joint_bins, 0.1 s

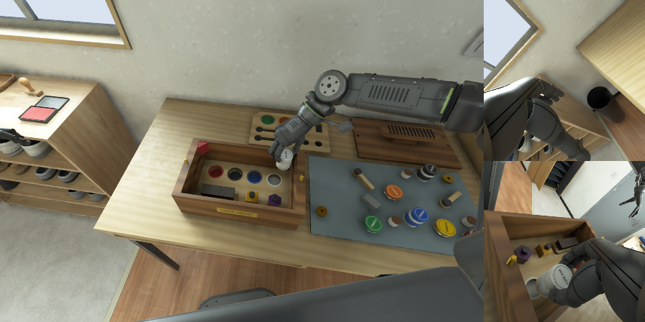R joints 89 54 -106 97 125 -60 -77, 461 -182 1024, -1 0 -100, -25 97 0, 33, tips 13 17 104, 20 63 105, 5 63 105, -8 35 47, -18 35 43. L joints 122 86 -129 93 99 -47 -13, 500 480 1090, 0 0 -100, -97 26 0, 81, tips 13 10 103, 18 -89 104, 3 -90 105, -11 -90 102, -24 -88 86. Torso joints 835. Base. Head -9 54. Camera 126 -9 1495, 57 -9 -81, -15 -99 0

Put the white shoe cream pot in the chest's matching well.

123 124 125 123 129 133 122 60 128 128 128 128 128 128 128 128 128 128 128 128 128 128 128 128 128 128 128 128 128 128 255 128 128 128 128 128 128 128 128 128 128 128 128 128 128 128 128 128 128 128 128 128
